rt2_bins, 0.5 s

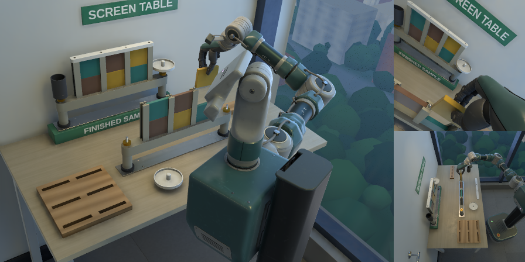R 504 -488 336, 5 6 -100, 96 -28 3, 7, tips 15 35 124, 23 57 126, 6 57 125, -10 43 56, -22 42 51. Base. Camera -298 678 1073, 47 -67 -58, -78 -62 7

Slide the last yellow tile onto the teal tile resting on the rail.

0 128 128 122 120 129 128 255 128 128 128 128 128 128 128 128 128 128 128 128 128 128 128 128 128 128
